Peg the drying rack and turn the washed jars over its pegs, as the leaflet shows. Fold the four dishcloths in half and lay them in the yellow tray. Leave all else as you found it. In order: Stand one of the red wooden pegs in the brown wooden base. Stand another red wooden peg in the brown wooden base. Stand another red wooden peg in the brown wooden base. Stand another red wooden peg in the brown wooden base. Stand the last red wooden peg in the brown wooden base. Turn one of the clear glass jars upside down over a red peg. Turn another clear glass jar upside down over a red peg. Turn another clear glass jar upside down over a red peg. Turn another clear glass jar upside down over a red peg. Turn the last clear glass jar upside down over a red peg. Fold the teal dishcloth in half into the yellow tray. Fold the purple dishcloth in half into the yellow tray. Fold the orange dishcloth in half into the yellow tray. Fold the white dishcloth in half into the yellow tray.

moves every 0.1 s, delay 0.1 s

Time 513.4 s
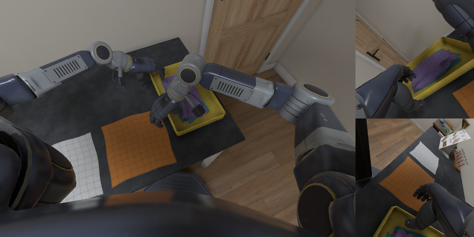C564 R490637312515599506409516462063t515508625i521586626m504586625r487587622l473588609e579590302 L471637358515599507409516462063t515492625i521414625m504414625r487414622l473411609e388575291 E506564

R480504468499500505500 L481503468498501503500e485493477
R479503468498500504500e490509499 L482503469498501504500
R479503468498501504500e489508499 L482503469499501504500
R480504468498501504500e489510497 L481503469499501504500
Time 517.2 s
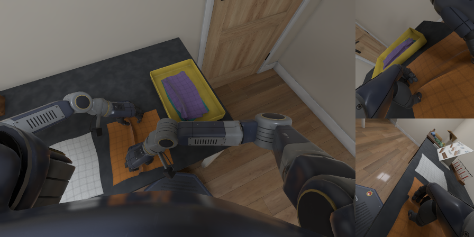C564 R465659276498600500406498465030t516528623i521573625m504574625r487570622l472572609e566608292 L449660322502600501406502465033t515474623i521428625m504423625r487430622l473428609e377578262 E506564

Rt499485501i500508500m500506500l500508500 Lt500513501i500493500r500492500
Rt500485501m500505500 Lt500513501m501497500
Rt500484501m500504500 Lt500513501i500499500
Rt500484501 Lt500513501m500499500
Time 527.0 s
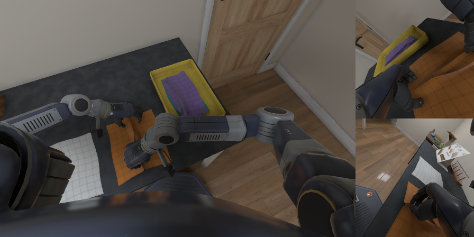C564 R465651276499600500406499465000t516544622i521558626m505555624r487552622l473554610e566605295 L448659321501600500409501459052t514487624i521420626m504420625r487419622l472417609e377577259 E506564

L501502499
hold
L500501499
Lt501499500
hold
Lt501498500i500502500m500501500r500502500l500502500
Lt501494500i500503500r500506500l500506500
Lt501486498i500507499m500503499r500505500
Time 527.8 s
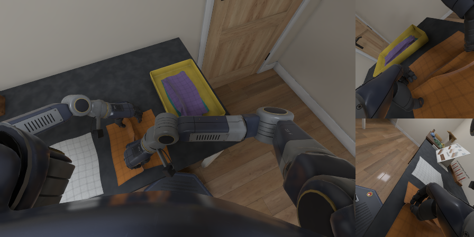C564 R465651276499600500406499465000t516544622i521558626m505555624r487552622l473554610e566605295 L448660322501600500409501459052t515487624i521420626m504420625r487420622l472417609e377577260 E506564

Lt502478496i500510498m500505499
Lt501479496i500509498m500506499r500502500l501502500
Lt501488498i500508499m500506500r500505500l501504500
Lt500500501i500503501r500506500l500506500
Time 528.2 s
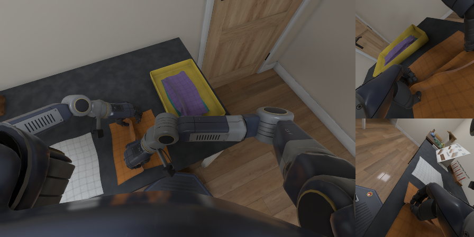C564 R465651276499600500406499465000t516544622i521558626m505555624r487552622l473554610e566605295 L448660322501600500409501459027t516468621i521429624m504423624r487425622l472423609e377577259 E506564

Lt500504502
Lt499507502i500498501m500502500r500501500l500501500
Lt499511502i500495501m500500501r500496500l500496500
Lt499512502i500494501m500498501r500495500l500495500
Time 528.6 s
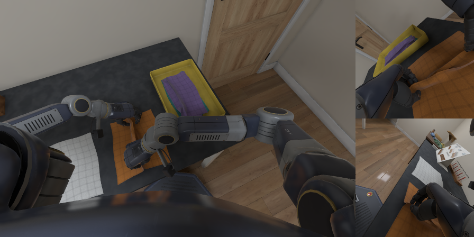C564 R465651276499600500406499465000t516544622i521558626m505555624r487552622l473554610e566605295 L448660322501600500409501459023t516468622i521432625m504427624r487430622l472429609e377577259 E506564

Lt499510502i500493501r500496500
Lt500509501
Lt500509500i500495500
Lt500509500
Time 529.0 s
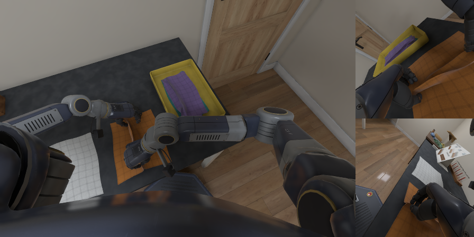C564 R465651276499600500406499465000t516544622i521558626m505555624r487552622l473554610e566605295 L448660322501600500409501459035t515476624i521427625m504426625r487425622l472424609e377577259 E506564

Lt500505501i500499500r500501500l500501500
Lt500494500i500503500m500501500r500506500l500506500
Lt501485498i500508499m500503499
Lt502478495i500511498m500506499
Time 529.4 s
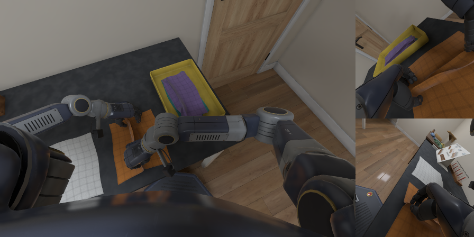C564 R465651276499600500406499465000t516544622i521558626m505555624r487552622l473554610e566605295 L448660322501600500409501458040t515480624i521426625m504426625r487427622l472426609e377577259 E506564

Lr500502500
Lt500493499m500504500r500503500l500502500
Lt499502502i500501501m500504500r500504500l500504500
Lt499506502i500499501m500503500r500502500l500502500
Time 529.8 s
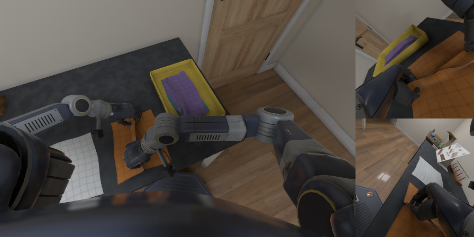C564 R465651276499600500406499465000t516544622i521558626m505555624r487552622l473554610e566605295 L448660321501600500409501459012t517460620i521436623m504430625r487432622l472430609e377577259 E506564

L500500499t499509502i500496501m500501500r500498500l500498500
Lt499512502i500495501m500499500r500495500l501495500
Lt499511502i500495501r500495500
Li500496501m500499501
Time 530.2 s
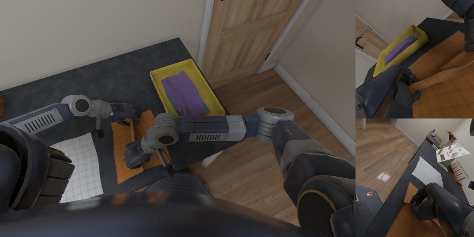C564 R465651276499600500406499465000t516544622i521558626m505555624r487552622l473554610e566605295 L448660322501600500409501459023t515470623i521433625m504430625r487432622l472430609e377577259 E506564

Lt500504501i500498501m500500501r500501500l500501500
Lm500502501
L500500499t500501501i500501500m500502500
L500500499t500496500i500502500r500506500l500506500
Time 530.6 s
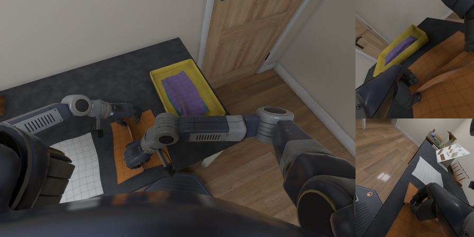C564 R465651276499600500406499465000t516544622i521558626m505555624r487552622l473554610e566605295 L448660322501600500409501459028t515474624i521432625m504430625r487431622l473429609e377577259 E506564

Lt501488497i500507498m500503498r500506500
Lt502481494i500511497m500506498r500505500l500505500
Lt501485496i500508498r500503500l500503500
Lt499510503i500495502m500500502r500499500l500499500
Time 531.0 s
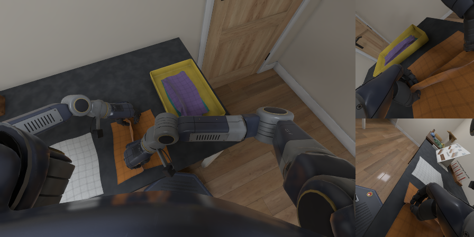C564 R465651276499600500406499465000t516544622i521558626m505555624r487552622l473554610e566605295 L447660321501600500409501459012t516463622i521439624m504434624r487437622l472434609e377577259 E506564

Lt498516505i500491503m500498502r500496500l500496500
Lt499514503
L501499499
Li500497500m500498500
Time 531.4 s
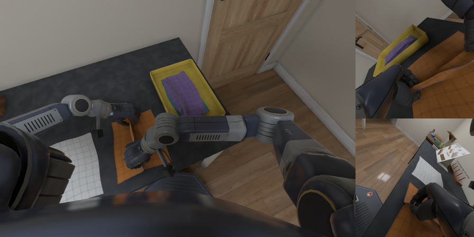C564 R465651276499600500406499465000t516544622i521558626m505555624r487552622l473554610e566605295 L448660322501600500409501459021t515470624i521435626m504435625r487434622l472432609e377577259 E506564

Lt500503500
hold
Lt500501500m500501500
L501498499500500501500t501496500i500502500r500505500l500505500
L501496499500500502500t501489498i500506499m500502499
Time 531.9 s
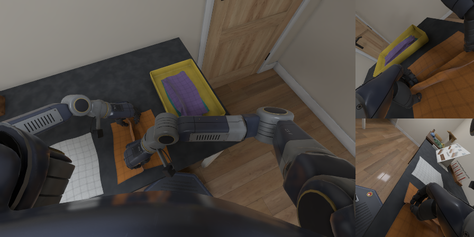C564 R465651276499600500406499465000t516544622i521558626m505555624r487552622l473554610e566605295 L448659321501600500409501459026t515474624i521433625m504433625r487433622l472431609e377577259 E506564

L502495500t501492498i500504499r500503500l500503500
L504495501t500498500i500501500m499500500r500499500l500498500
L506497501t499514502i500489501m500491501r500489500l500488500
L506499501t499516502i500487501m500489501l500487500
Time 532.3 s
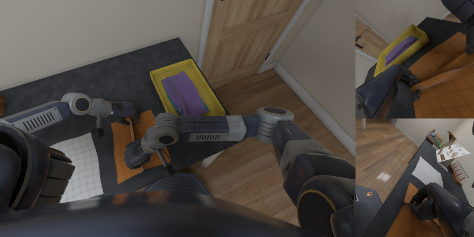C564 R465651276499600500406499465000t516544622i521558626m505555624r487552622l473554610e566605295 L448658322499600500409499459014t516466623i521437625m504435624r487438622l472436609e377575261 E506564

L505500501r500489500l500490500
L503502501
L502503500
L501504499
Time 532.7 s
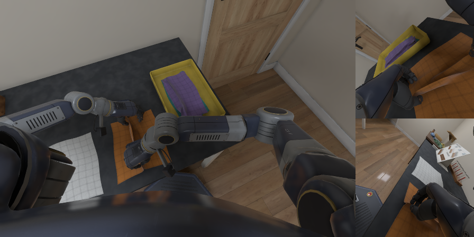C564 R465651276499600500406499465000t516544622i521558626m505555624r487552622l473554610e566605295 L450658323499600500409499459041t515481625i521425626m504424625r487425622l472422609e377576263 E506564

L500503499
L500502499
hold
L500502499499500501500
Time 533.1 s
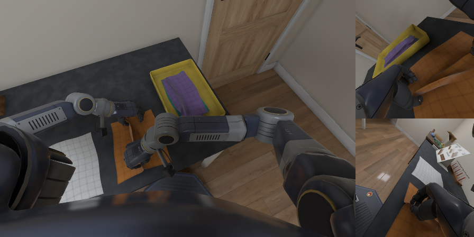C564 R465651276499600500406499465000t516544622i521558626m505555624r487552622l473554610e566605295 L450660323500600500409500459042t515482625i521424626m504424625r487423622l472422609e377577263 E506564

hold
hold
L499502498t500499500i500502500m500502500r500502500l500502500
L498502498t500497500i500504500m500504500r500504500l500504500
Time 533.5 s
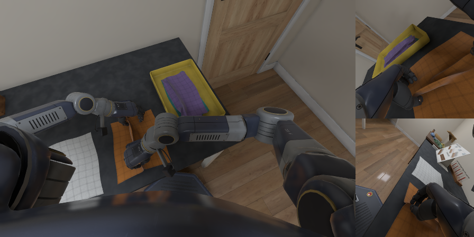C564 R465651277499600500406499465000t516544622i521558626m505555624r487552622l473554610e566605295 L450660323499600500409499459042t515482625i521424626m504424625r487423622l472422609e377577263 E506564

L498502497t501491499m500502500r500506500l500506500
L497502497t501484497i500508499m500503499
L497502497t502479494i500513497m500505498r500504500l501504500
L496502497t501484495i500514497r500503500
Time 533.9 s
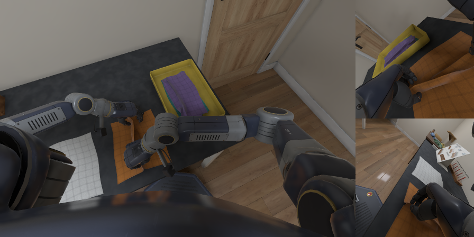C564 R465651276499600500406499465000t516544622i521558626m505555624r487552622l473554610e566605295 L450659322500600500409500458032t515473624i521424626m504427625r487429622l472427609e377577262 E506564

Lt501490497i500511498m500505499r500503500l500503500
L498500498i500506499r500503500l500503500
L498500498t500497500i500505499m500503500r500503500l500503500
L498500498t500497500i500505499m500503500r500503500l500503500
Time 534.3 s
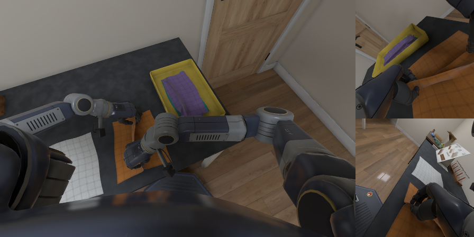C564 R465651276499600500406499465000t516544622i521558626m505555624r487552622l473554610e566605295 L448660322499600499409499459006t517457619i521437623m504433623r487433622l472432609e377577262 E506564

L498500497m500503500r500503500l500503500
L498500497t500497499i500505499m500504500r500503500l500503500
Lt500497499i500506499r500503500
Lt500496499m500504499l500502500
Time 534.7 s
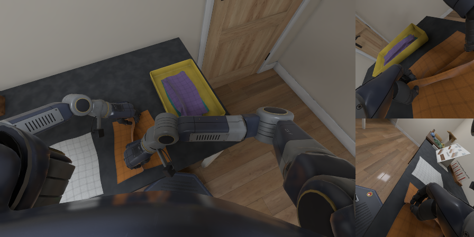C564 R465651276499600500406499465000t516544622i521558626m505555624r487552622l473554610e566605295 L447660321499600500409499458004t516455619i521438624m504435624r487437622l472435609e377577260 E506564

Lt500497499r500502500l500502500
Lt500499500m500502500l500502500
Lt500502501i500504499
Lr500501500
Lt501495499i499507499m500503500l500501500
L500500498t501494498i499507498m500503499
Lt501493498i499508498r500501500l500501500
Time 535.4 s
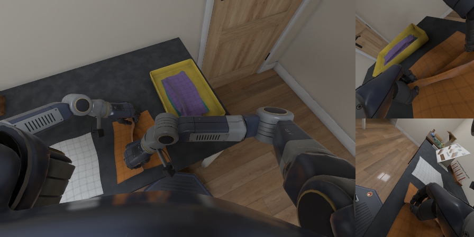C564 R465651276499600500406499465000t516544622i521558626m505555624r487552622l473554610e566605295 L447660321499600500409499458002t516456620i521439624m504438624r487440622l472438609e377577260 E506564

Lt501493498m500504499r500502500l500502500
L501500499
Lt501493497i500509497
L501500499t501492497m500504499r500501500
Li500509497r500501500l500501500
hold
Lr500501500
Li500510497
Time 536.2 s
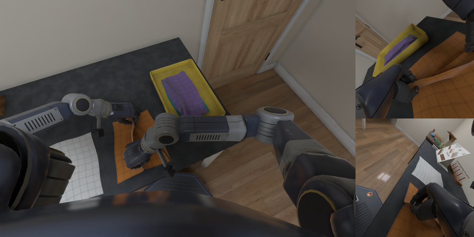C564 R465651276499600500406499465000t516544622i521558626m505555624r487552622l473554610e566605295 L447659322499600500409499459000t516455621i521440625m504439625r487443622l472441609e377576261 E506564

hold
Lm501504498
hold
L501499499t501491496l500501500
L501497499
L501495499
L502494499
L502493499
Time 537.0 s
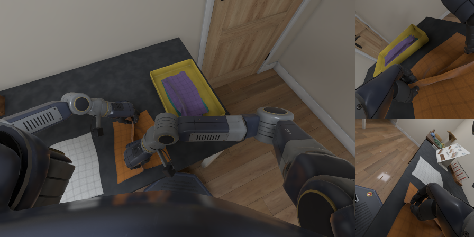C564 R465651276499600500406499465000t516544622i521558626m505555624r487552622l473554610e566605295 L448658321499600499409499459000t516455621i521440625m504439624r487444622l472442609e377576261 E506564

L502492500
L502490500m500504499e498493502
L502489499e498492502
L502489499r500501500e499493502
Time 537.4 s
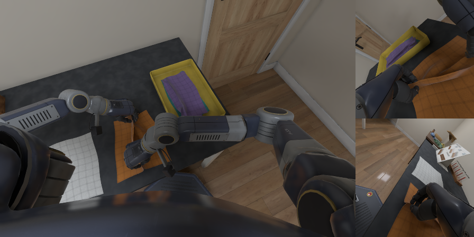C564 R465651276499600500406499465000t516544622i521558626m505555624r487552622l473554610e566605295 L448654322499600499409498459000t516455621i521440625m504439625r487444622l472442609e376573261 E506564

L502490500m500505498e499495501
Le499497501
L501498499
hold
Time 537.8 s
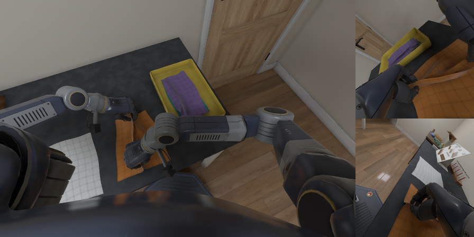C564 R465651276499600500406499465000t516544622i521558626m505555624r487552622l473554610e566605295 L448651322499600499409499459000t516455621i521440625m504440625r487444622l472442609e376571261 E506564

hold
hold
hold
L502500499
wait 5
R501494499 L501493500
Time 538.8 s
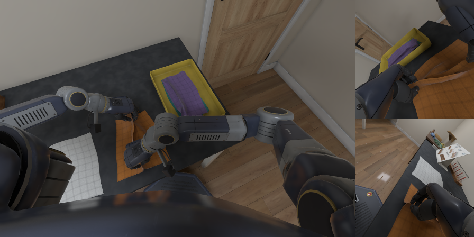C564 R465651276499600500406499465000t516544622i521558626m505555624r487552622l473554610e566605295 L449651322499600499409499459000t516455621i521440625m504440625r487444622l472442609e376571262 E506564

R501487499 L501487500500501500500
R501483498 L501483499
R501480498 L500480499501501500500
R501477499 L500477499
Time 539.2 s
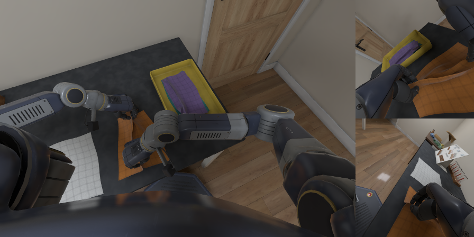C564 R466646276499600500406499465000t516544622i521558626m505555624r487552622l473554610e566604296 L449646322499600499409499460000t516455621i521440625m504440625r487444622l472442609e375568261 E506564

R500476499 L501475499500502500500e498486500
R500475498 L501474500e498486500
R501473499500500499500 L501474500500501499500e499487499
R501472499 L500473499500501499500
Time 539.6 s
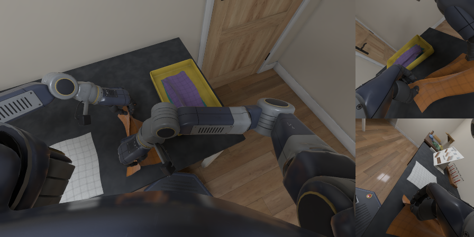C564 R465637276499600500406499465000t516544622i521558626m504555624r487552622l473554610e564600300 L449637322499600500408499461000t516455621i521440625m504440625r487444622l472442609e374563260 E506564

R501473498 L500473499500501500500
R501475499 L501475500500501500500
R501477499e495486509 L501477500500501500500
R500481498 L501481499500501500500
